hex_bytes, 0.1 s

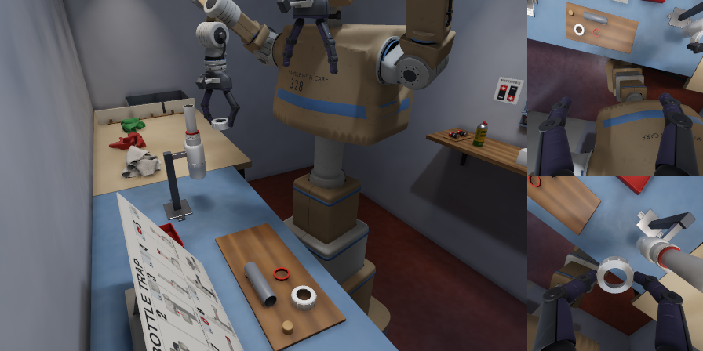R -137 298 937, 0 100 -1, -88 1 47, 49, tips 0 -33 146, 0 33 146. L 101 121 793, 0 100 0, -64 0 77, 126, tips 0 75 146, 0 -74 147. Base. Camera 592, -1 46 89, 100 3 0

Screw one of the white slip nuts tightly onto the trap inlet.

7DE8867127FE7F976CBB1800800800800800800800800800800800800000800800800800800800800800800
